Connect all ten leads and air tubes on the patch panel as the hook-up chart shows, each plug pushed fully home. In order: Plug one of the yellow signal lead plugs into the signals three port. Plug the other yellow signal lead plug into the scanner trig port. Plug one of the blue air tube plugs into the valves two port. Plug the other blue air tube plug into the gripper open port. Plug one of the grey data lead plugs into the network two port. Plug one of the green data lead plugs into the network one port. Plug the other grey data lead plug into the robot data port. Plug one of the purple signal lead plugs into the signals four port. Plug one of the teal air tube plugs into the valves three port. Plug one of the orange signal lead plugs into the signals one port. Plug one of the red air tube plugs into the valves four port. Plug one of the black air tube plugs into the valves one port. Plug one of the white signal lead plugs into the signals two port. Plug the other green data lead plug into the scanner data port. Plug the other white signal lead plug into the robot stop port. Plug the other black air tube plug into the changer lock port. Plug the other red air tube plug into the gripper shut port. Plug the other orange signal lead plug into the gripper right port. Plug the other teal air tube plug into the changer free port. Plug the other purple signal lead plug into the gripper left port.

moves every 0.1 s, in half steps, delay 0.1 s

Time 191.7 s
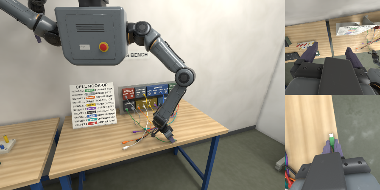C522 R553674465550585517533500405015e555548438 L328508527502599510600498499094e316442445

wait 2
R494480505500492500500
R488456513500484500500
R475444529500476500500
R456440548500468500500
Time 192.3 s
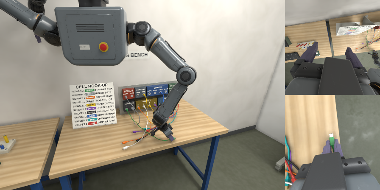C522 R551669466549585520538500408015e558545438 L328508527502599510600498499094e316442445

R443444559502462499500
R439448565502462499500
R438450566502462499500
R438450569500462500500
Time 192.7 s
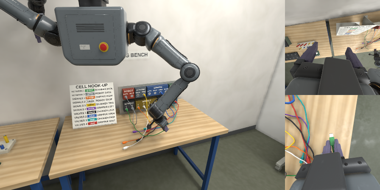C522 R539657478541585532561500421015e561543441 L328508527502599510600498499094e316442445

R438450569500462500500
R438452569501462502500e508502525
R436454567501462502500e509504526
R436452570500462500500e507506523
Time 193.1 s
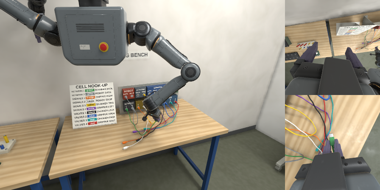C522 R525646492530585543581500442015e563543446 L328508527502599510600498499094e316442445

R436454570500462500500e505504525
R440456572501462502500e507500530
R447460577501462502500
R451462581500462500500
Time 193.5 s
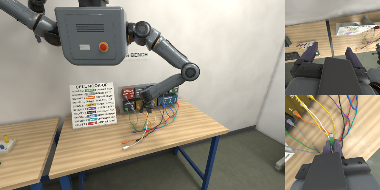C522 R511635508517585550595500468015e565544452 L328508527502599510600498500094e316442445

R456464587500462500500
R460468592501462502500
R465474595500462503500
R465478598498462501500
